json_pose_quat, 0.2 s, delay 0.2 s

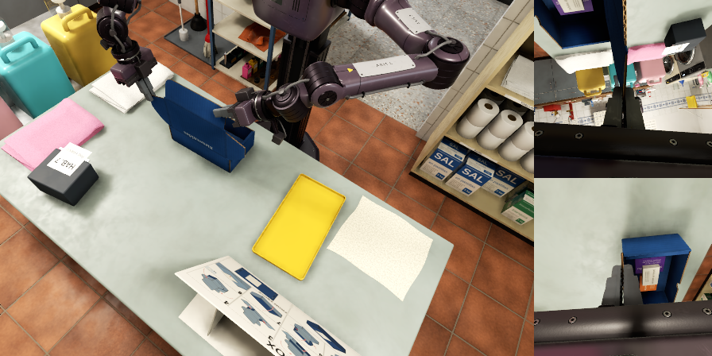R 564 -162 1032, -4 27 -96, -100 -4 3, 2. L 544 76 1108, 18 -82 -54, 96 4 26, 2. Base. Camera 998 454 1749, -48 -23 -85, -55 83 9
{"right": {"position": [0.564, -0.162, 1.032], "rotation": [0.084, -0.714, 0.686, 0.110], "gripper": 0.002}, "left": {"position": [0.544, 0.076, 1.108], "rotation": [0.416, 0.651, 0.589, -0.238], "gripper": 0.002}, "base": [0.000, 0.000, 0.000]}

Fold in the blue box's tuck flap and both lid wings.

{"right": {"position": [0.563, -0.161, 1.032], "rotation": [0.084, -0.713, 0.687, 0.111], "gripper": 0.000}, "left": {"position": [0.515, 0.076, 1.085], "rotation": [0.600, 0.698, 0.389, 0.033], "gripper": 0.000}}
